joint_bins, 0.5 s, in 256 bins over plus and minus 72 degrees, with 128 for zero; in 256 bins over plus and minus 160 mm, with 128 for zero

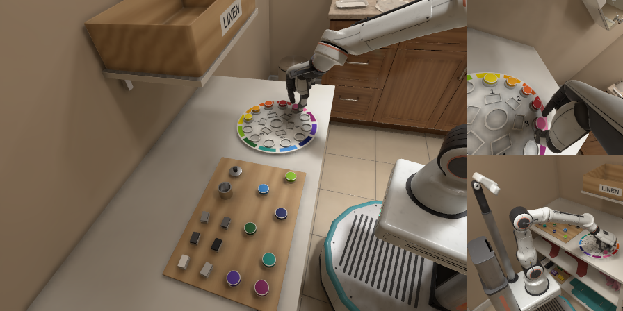R joints 7 -5 124 -45 39 48, 563 -115 845, 1 0 -100, 77 -63 0, 20, tips 21 36 177, 22 93 178, 9 63 89, -15 60 80, -31 60 72. Torso joints 324. Camera 282 663 1438, 43 -54 -72, -85 -52 -11

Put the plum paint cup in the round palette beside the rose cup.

122 119 129 135 132 114 78 128 120 128 127 138 128 128 127 139 129 125 136 129 125 134 128
